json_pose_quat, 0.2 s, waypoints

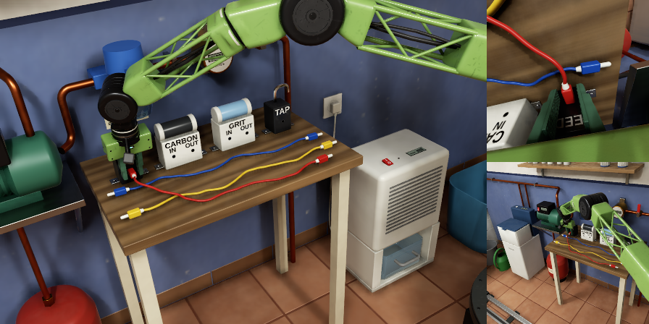R 1166 89 748, 13 -17 -98, 79 62 0, 31. Base. Camera 655 1082 1407, 18 -84 -51, -98 -17 -8
{"arm": {"position": [1.166, 0.089, 0.748], "rotation": [0.099, 0.435, 0.894, -0.049], "gripper": 0.031}, "base": [0.000, 0.000, 0.000]}

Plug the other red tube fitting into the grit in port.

{"arm": {"position": [1.165, 0.089, 0.749], "rotation": [0.100, 0.434, 0.894, -0.048]}}
